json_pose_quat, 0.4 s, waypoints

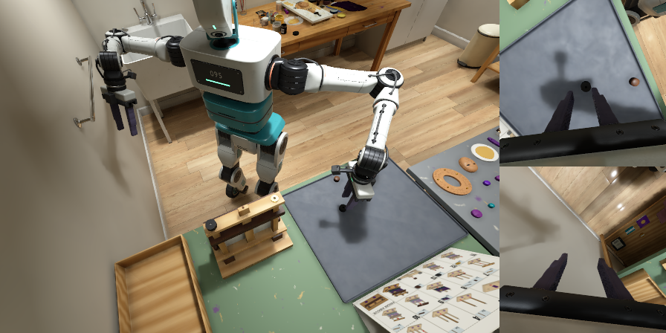R 375 -330 266, 35 0 -94, 0 100 0, 66. L 211 548 92, 0 0 -100, -88 -48 0, 40. Base. Camera 715 474 906, -49 -33 -81, -47 88 -8
{"right": {"position": [0.375, -0.330, 0.266], "rotation": [0.176, 0.000, 0.984, 0.000], "gripper": 0.066}, "left": {"position": [0.211, 0.548, 0.092], "rotation": [0.002, 0.861, -0.509, 0.000], "gripper": 0.040}, "base": [0.000, 0.000, 0.000]}

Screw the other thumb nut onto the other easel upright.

{"right": {"position": [0.375, -0.330, 0.265]}, "left": {"position": [0.202, 0.546, 0.019], "rotation": [0.001, 0.880, -0.474, 0.000]}}
